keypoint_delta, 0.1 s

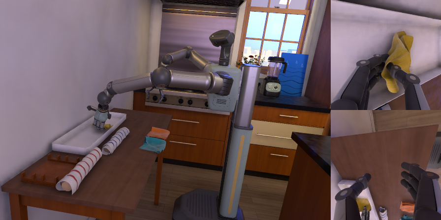R -54 409 1776, -20 98 -6, 97 19 -15, 70, tips 0 -45 145, 23 43 146, 0 43 146, -23 43 147. L -353 516 1375, -19 88 44, 30 -38 87, 1, tips 0 10 145, 23 -1 146, 0 -9 148, -23 -3 145. Base. Camera 545, 2 27 96, 100 -8 0

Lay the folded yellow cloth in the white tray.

R500500500500500500500500500t500501500i500500500m500500500r500500500 L501500501511486532489513470t500521500i500473501m500480499r500479502 B500500500
